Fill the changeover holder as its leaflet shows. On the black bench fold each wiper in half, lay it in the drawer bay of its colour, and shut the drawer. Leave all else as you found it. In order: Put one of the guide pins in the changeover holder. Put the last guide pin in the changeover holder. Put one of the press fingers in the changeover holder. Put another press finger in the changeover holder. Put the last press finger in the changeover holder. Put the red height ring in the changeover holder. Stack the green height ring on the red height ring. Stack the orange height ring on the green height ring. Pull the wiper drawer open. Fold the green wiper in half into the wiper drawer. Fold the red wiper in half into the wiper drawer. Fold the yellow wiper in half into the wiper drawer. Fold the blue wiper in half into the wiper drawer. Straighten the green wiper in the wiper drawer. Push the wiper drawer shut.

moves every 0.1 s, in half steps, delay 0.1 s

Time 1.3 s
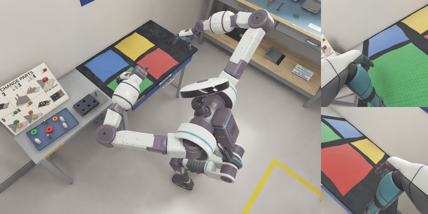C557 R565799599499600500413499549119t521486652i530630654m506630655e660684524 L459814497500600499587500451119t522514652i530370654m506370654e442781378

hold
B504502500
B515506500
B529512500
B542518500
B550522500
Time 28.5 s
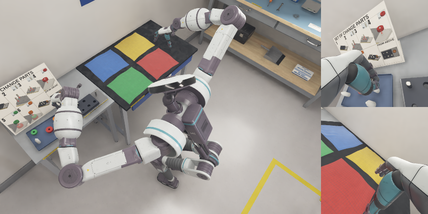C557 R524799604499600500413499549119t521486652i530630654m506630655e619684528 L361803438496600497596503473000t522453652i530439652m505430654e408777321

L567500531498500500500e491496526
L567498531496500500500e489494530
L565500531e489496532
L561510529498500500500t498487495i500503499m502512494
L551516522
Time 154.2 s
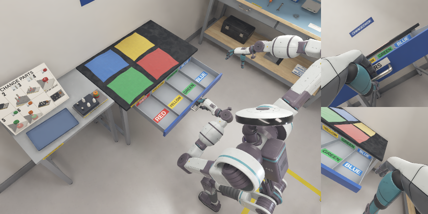C557 R670799557499600500425499566119t521486652i530630654m506630655e747684464 L603851482457582538561558446013t523456652i529423654m506422654e573871370

Lt499504501
Lm500497502
Lm499497501
Lm499496501
hold
Lm500496501
L498500500m500496501
L500494496m500495501
L506482492e518508499
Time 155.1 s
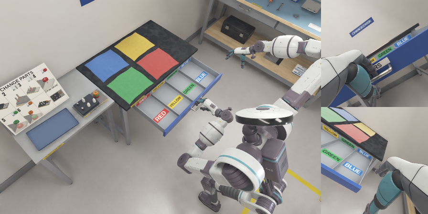C557 R670799557499600500425499566119t521486652i530630654m506630655e747684464 L604851481456582538561558446028t521466653i530417655m506419654e573871370

L513470487498500498500e528510503
L519464481m500499500e522504511
L515462481498504498500m500502500e504496510
L501464482492514496500m500503499e486494503
L489466483488522493500e472492495
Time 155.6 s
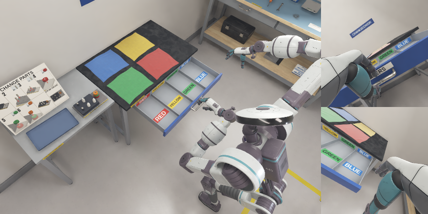C557 R670799557499600500425499566119t521486652i530630654m506630655e747684464 L607843477459583538561556444030t521466653i530417655m506415655e576872371

L481468483486524493500e466490490
L479468485488526491500e464488490
L479470485488526491500
L479472485486526491500
L479472487486526491500
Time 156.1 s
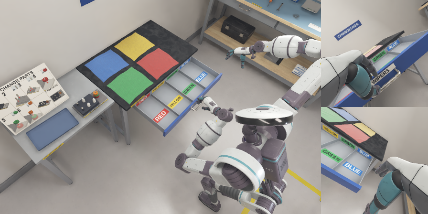C557 R670799557499600500425499566119t521486652i530630654m506630655e747685464 L603835473473590535549544425029t521466653i530417655m506417654e568869369

L479470487486526491500
L479468485488526491500
L479470485488526491500e466480500
L479472487486524491500e454472504
L478470489486524491500e438458505
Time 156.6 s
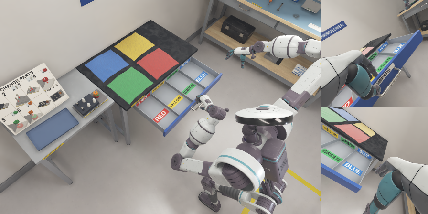C557 R670799557499600500425499566119t521486652i530630654m506630655e747685464 L598828469487595529532532411029t521466653i530417655m506417654e560865368

L477470487486526491500e424448503
L473466485486526493500e410436496
L467460483488526493500e406426492
L461452480488526495500e422434491
L455450476486526495500e444448492
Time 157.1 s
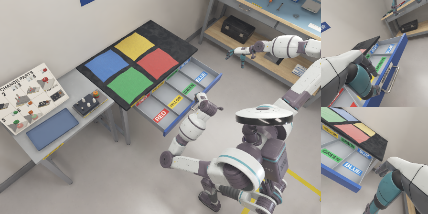C557 R670799557499600500425499566119t521486652i530630654m506630655e747684464 L591819465497598519512519403029t521466653i530417655m506417654e540850369

L455450476488526497500e448448490
L459456478490524498500e439438483
L465464482490518498500e445442484
L472472489492512500500e464460490
L484484493496508500500e484480495
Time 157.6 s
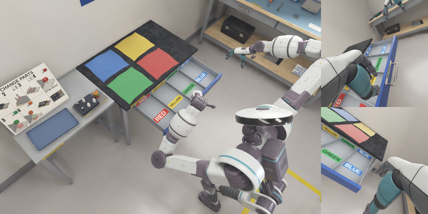C557 R670799557499600500425499566119t521486652i530630654m506630655e747685464 L581808459501600510492510401029t521466653i530417655m506417654e525836365

hold
hold
hold
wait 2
L498504502
hold
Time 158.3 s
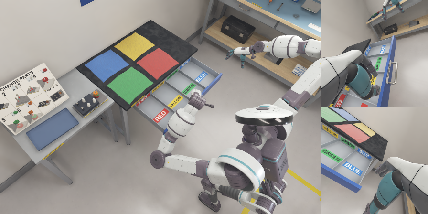C557 R670799557499600500425499566119t521486652i530630654m506630655e747684464 L580807458501600508490509401029t521466653i530417655m506417654e523833365

hold
hold
L500502500
L498504500498502502500
L496508500496506504500e490488496
L490512498494512506500e480478489
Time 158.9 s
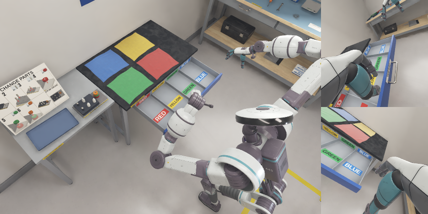C557 R670799557499600500425499566119t521486652i530630654m506630655e747684464 L579808458501600507488508401029t521466653i530417655m506417654e523833364

L482518497490516510500e473468483
L472522495487522511500e465456476
L464526490485526511500e459444470
L455528486481528511500e454438462
L445528484481530511500e452430458
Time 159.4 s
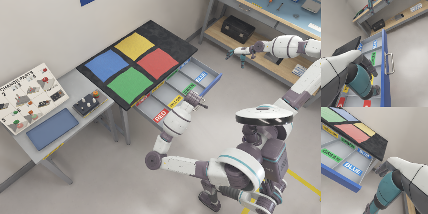C557 R670799557499600500425499566119t521486652i530630654m506630655e747684464 L572814456491600497470495405029t521466653i530417655m506417654e515824359

L433526479480530509500e450422450
L421524472480530505500e453418440
L411516468482528501500e455412432
L404510464486526497500e461410426
L398502461488522493500e465410422
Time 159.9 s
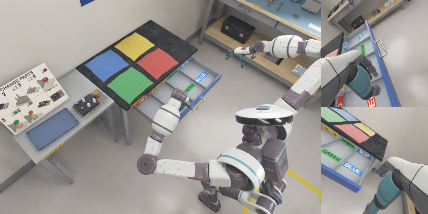C557 R670799557499600500425499566119t521486652i530630654m506630655e747684464 L552820449483597483447477418029t521466653i530417655m506417654e503803346

L394492457492518490500e473412421
L392486455497514488500e480416417
L390478455503510488500e488420417
L394474453507506488500e494428418
L398470453509504488500e499438422
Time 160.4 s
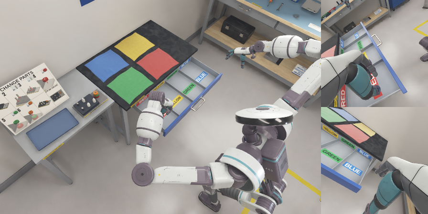C557 R670799557499600500425499566119t521486652i530630654m506630655e747685464 L524817437489598482434480427029t521466653i530417655m506417654e496781325

L404468456513502489500e503446428
L414468460514498491500e507454432
L424470463514496493500e509462438
L435472467512498495500e508468450
L447478472510498496500e508474458
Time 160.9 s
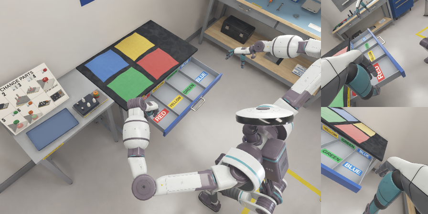C557 R670799557499600500425499566119t521486652i530630654m506630655e747684464 L502808427498600495433495426029t521466653i530417655m506417654e497767306

L461484480508498498500e505484472
L474488489506498498500e505488480
L490496494e502496490
Le500500500
hold
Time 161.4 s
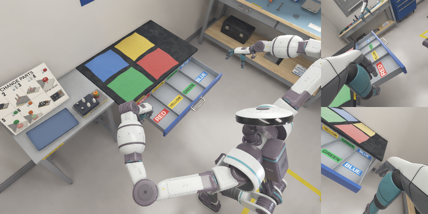C557 R670799557499600500425499566119t521486652i530630654m506630655e747684464 L495805423501600500434501425029t521466653i530417655m506417654e498763299

hold
hold
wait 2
R498502500500500502500
R496504500500498504500
R494504500500498504500
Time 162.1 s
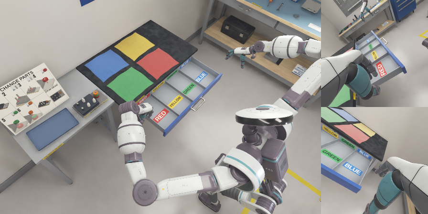C557 R669799557499600500425499566119t521486652i530630654m506630655e748685464 L495805424500600500434500425029t521466653i530417655m506417654e498764299

R494506502502498504500
R492506502502498506500e514514507
R490506500502496508500e518520507
R488506499502496510500e520524509
R486510499502496510500e522528511
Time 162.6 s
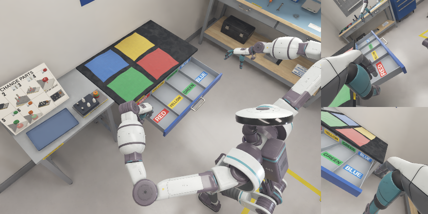C557 R667801557493600501423494564119t521486652i530630654m506630655e751689465 L495805424500600500434500425029t521466653i530417655m506417654e498764299

R484510501502496510500e524532511
R480510501501494512500e525536513
R478510501501494514500e527540513
R476512501503494514500e529542515
R474512501503494514500e529546517
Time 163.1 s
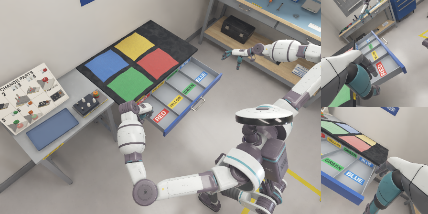C557 R662803558483598502422485560119t521486652i530630654m506630655e757697468 L495805424500600500434500425029t521466653i530417655m506417654e498764299

R472512501503494516500e529550517
R468512501503494516500
R464512500505494516500
R458510500505494518500e527562521
R456510498505494518500e521564525
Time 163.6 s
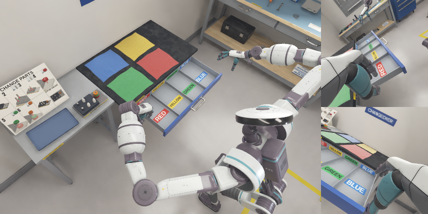C557 R652806558469595505421471555119t521486652i530630654m506630655e765710473 L495805424500600500434500425029t521466653i530417655m506417654e498764299

R454510498505494518500e519566525
R448508498505494518500e517572527
R444508498507494518500e513576529
R440506495507492518500e509576530
R436506493507492518500e505578532
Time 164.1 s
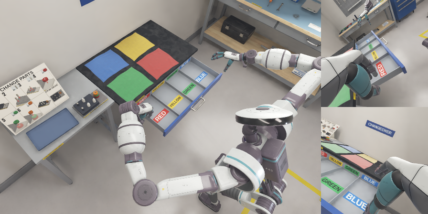C557 R638808557454588508424456548119t521486652i530630654m506630655e769727480 L495805424500600500434500425029t521466653i530417655m506417654e498764299

R430502493507494520500e498580534
R426500491507494518500e492582536
R423498487507494518500e488584536
R417494484507492518500
R413492480507492516500
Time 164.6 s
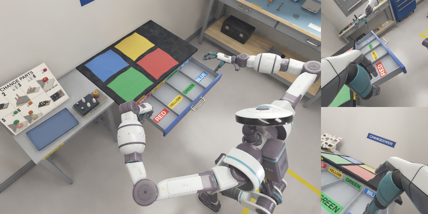C557 R619808555440579509430442541119t521486652i530630654m506630655e768747489 L495805424500600500434500425029t521466653i530417655m506417654e498764299

R409490478507492516500
R405486474507492514500
R401480470509490514500
R401478466509490512500
R397474465509490512500
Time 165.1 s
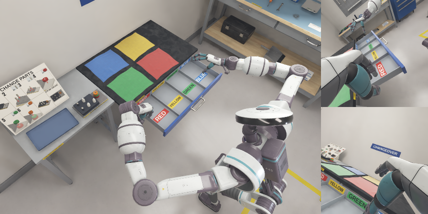C557 R594805548429570509435431530119t521486652i530630654m506630655e758768500 L495805424500600500434500425029t521466653i530417655m506417654e498764299

R395474465508492510500e426562543
R395474467508492508500
R391482469508494506500
R391484475510494504500e410556538
R401494482510496500500e410550532
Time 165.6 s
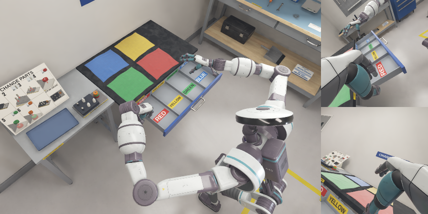C557 R567799539424565509438424521119t521486652i530630654m506630655e739782511 L495805424500600500434500425029t521466653i530417655m506417654e498764299

R403500484508498496500e405542530 L500500500
R403508486508500492500e405540526
R402510488508498490500e403536522
R403516484509498488500
R403516478509496488500e397522515
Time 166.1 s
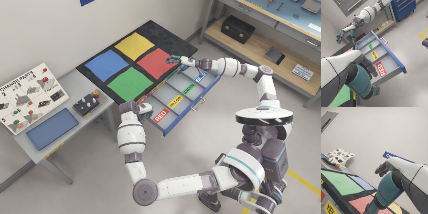C557 R541800535428568511433427513119t521486652i530630654m506630654e714792518 L495805424500600500434500425029t521466653i530417655m506417654e498764299

R403516470509494486500e395518511
R404516464511492484500e394514507
R404514456511490482500e392508503
R408512448513488483500e394502499
R410510444513488483500e396498495
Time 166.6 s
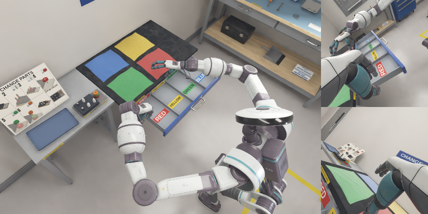C557 R516805525437577511422437501119t521486652i530630654m506630654e686795521 L495805424500600500434500425029t521466653i530417655m506417654e498764299

R414510442511486482500e396494491
R419508440511484482500e396486489
R422510443511484480500e399482485
R426510445509486480500e399484479
R430510449507486478500
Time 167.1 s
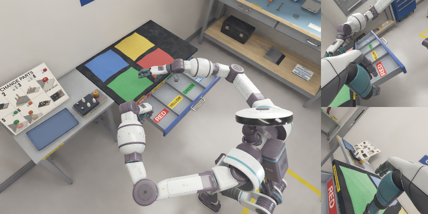C557 R494808510450586512414452484119t521486652i530630654m506630654e659793519 L495805424500600500434500425029t521466653i530417655m506417654e498764299

R436512453507484478500
R440510457505484478500
R446510458503486478500
R450506458503486478500
R454502458503486480500e423466465
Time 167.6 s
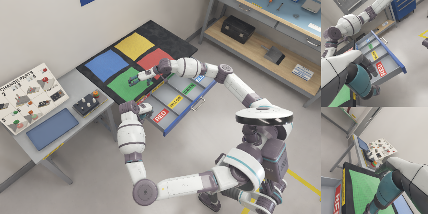C557 R479812497466594509409471470119t521486652i530630654m506630654e635787512 L495805424500600500434500425029t521466653i530417655m506417654e498764299

R458500458501484482500e426466463
R464498456501484482500e430468461
R468496455501484482500e434466459
R470490453501484484500e438464459
R472488453501484486500e442466457
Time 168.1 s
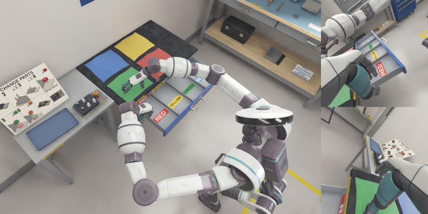C557 R470811486481598506411486456119t521486652i530630654m506630654e615779502 L495805424500600500434500425029t521466653i530417655m506417654e498764299

R476488451501482488500e446470458
R480482453499482488500e452466458
R482484455499484488500e452472456
R484482457500486490500e456474458
R486482455500486492500e464472462
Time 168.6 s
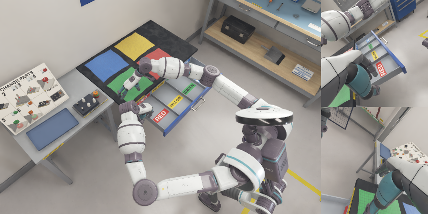C557 R465808473492600504418495443119t521486652i530630654m506630654e601770491 L495805424500600500434500425029t521466653i530417655m506417654e498764299

R488482457498486494500e466474464
R490482462498486494500e466480462
R492482464498486494500e468480463
R492482466498488496500e471482467
R493484470498490496500e477480471
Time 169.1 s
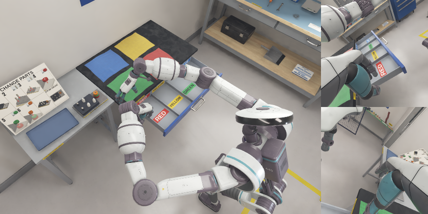C557 R462803463497600502426499433119t521486652i530630654m506630654e592764481 L495805424500600500434500425029t521466653i530417655m506417654e498764299

R495486472498490496500e483480473
R495486476500490498500
R495486478500492498500
R497488480498494498500
R499492486498494498500
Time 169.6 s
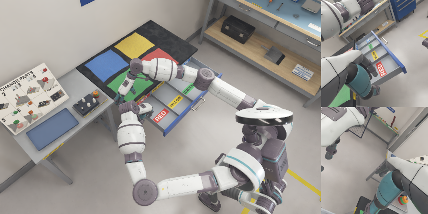C557 R461799456499600501432500427119t521486652i530630654m506630654e587760474 L495805424500600500434500425029t521466653i530417655m506417654e498764299

R499494488
R498496490500498498500
R500496496500498500500
R500498498
hold
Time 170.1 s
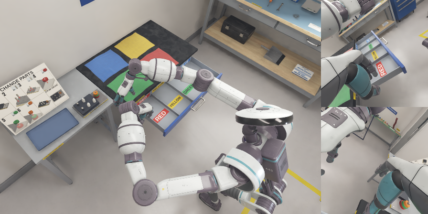C557 R461798453500600500434500425119t521486652i530630654m506630654e585759471 L495805423500600500434500425029t521466653i530417655m506417654e498764299

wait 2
B502498500
B508494500
B517488500
B525482499
B532476499
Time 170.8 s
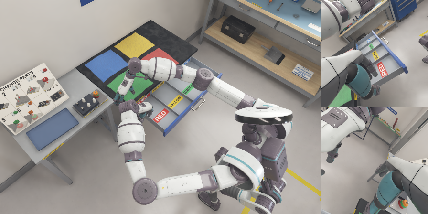C557 R460797456500600500434500425119t521486652i530630654m506630654e584759475 L494805426500600500434500425029t521466653i530417655m506417654e497764303

B537471499
B542468500
B546466499
B549464499
B550463499
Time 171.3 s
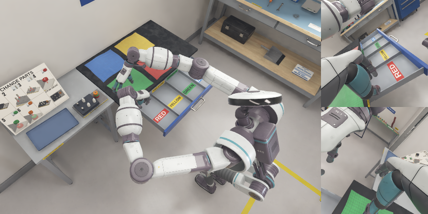C557 R455797482500600500434500425119t521486652i530630654m506630654e580759500 L489805452500600500434500425029t521466653i530417655m506417654e492764328

B549463499
B548464499
B545466499
B541469500
B536473499
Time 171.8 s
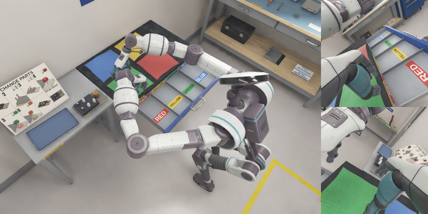C557 R449798514500600500434500425119t521486652i530630654m506630654e574759531 L483805484500600500434500425029t521466653i530417655m506417654e485764360

B530478499
B522483499
B514489500
B507495500
hold
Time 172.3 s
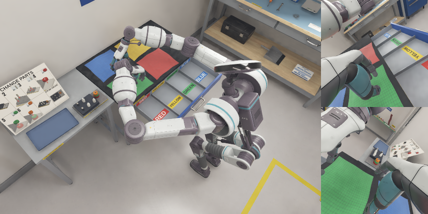C557 R445798533500600499434500425119t521486652i530630654m506630654e570759549 L479806503500600499433500425029t521466653i530417655m506417654e482764378

hold
hold
hold
hold
hold
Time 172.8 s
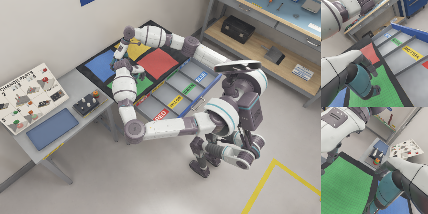C557 R445798532500600500434500425119t521486652i530630654m506630654e570759549 L479805502500600500433500425029t521466653i530417655m506417654e481764378

hold
R500504498t500501500i500499500m500499500 L500502500t500502500i500499500m500499500
R500508498t500504501i500496501m500495500e502496502 L500506500t500505500i500495500m500495500
R500514500t500507501i500493501m500492500e504496504 L498512500t500509500i500492500m500492500
R500518500t500510501i500491501m500490500e506498506 L498514500t500511500i500489500m500490500
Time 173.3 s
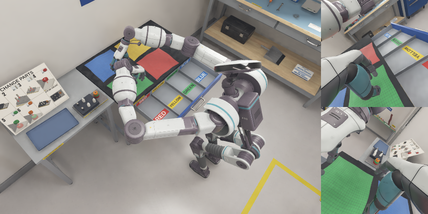C557 R445799532500600500434500425119t521488652i530628654m506629654e570759550 L479806503500600500433500425032t521468653i530416655m506416654e481764378

R502526496t500511500i500489500m500489500 L498518498t500511500i500489500m500489500
R500526496t500511500i500489500m500489500 L498520498t500508500
R500528496t500511500i500490500m500489500 L498522498
R500530496t500511500i500490500m500489500 L498522500
R500530496t500511500i500489500m500489500 L498520500500498500500
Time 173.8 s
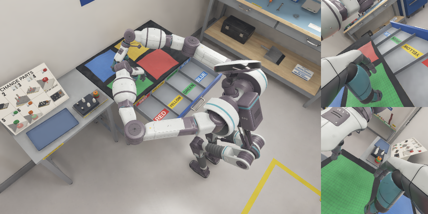C557 R445805532500600500434500425088t522504653i530612655m506612654e571761551 L479811502500600500433500425058t521481653i530403655m505402654e481766378

R500528496t500511500i500489500m500489500 L498520500
R500528496t500504500i500499500m500499500 L498522498
R500528496500498500500t501515499i500492499m500495499 L496522498
R500528496t500499500i500498500m500498500 L496520500
R500528496t500501500m500496500 L498520500e500500500
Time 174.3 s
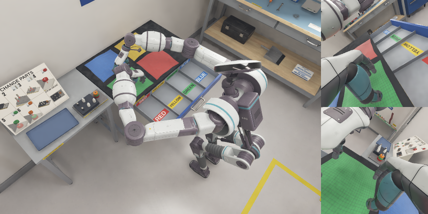C557 R446812531500600500434500425064t522517653i530601655m506602654e571766552 L478816502500600500434500425059t521482653i530402655m505402654e481769377

R502528496 L498522500
R502528498 L498520500
R500528498 L498522500
R500530498 L500522498
R500530498 L500522498
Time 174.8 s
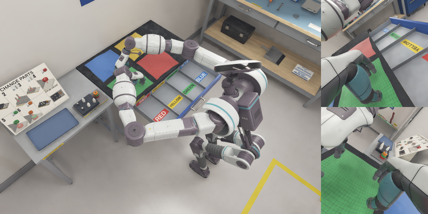C557 R446819530500600500434500425059t522518653i530598655m506598654e572770552 L478822502500600500434500425059t521482653i530402655m505402654e482770377

R500528500 L500520500
R500524500 L500518502
R500522500 L500516500
R500516500 L500512500
R500510500 L500508500
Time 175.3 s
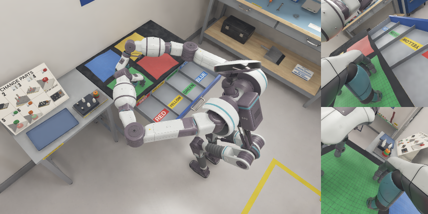C557 R446826530500600500434500425059t522518653i530598655m506598654e572774552 L478827502500600500434500425059t521482653i530402655m505402654e482772377

R500506500 L500504500
hold
R500500500
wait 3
R500502500 L500502500
R500504500 L500504500
